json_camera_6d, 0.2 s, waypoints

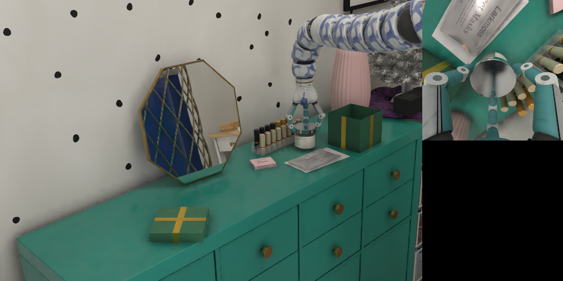R 333 -50 1942, 9 94 33, -76 -15 64, 75, tips 0 -46 146, 40 23 146, -38 22 146. Camera 759, -7 -93 -36
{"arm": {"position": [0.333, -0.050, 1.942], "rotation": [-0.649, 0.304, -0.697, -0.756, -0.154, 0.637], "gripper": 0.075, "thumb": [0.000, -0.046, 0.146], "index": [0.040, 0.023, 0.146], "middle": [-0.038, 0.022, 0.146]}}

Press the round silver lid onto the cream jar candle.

{"arm": {"position": [0.333, -0.043, 1.945], "rotation": [-0.649, 0.304, -0.697, -0.756, -0.155, 0.636], "gripper": 0.060, "thumb": [0.000, -0.016, 0.137], "index": [0.002, 0.000, 0.130], "middle": [-0.003, 0.001, 0.131]}}
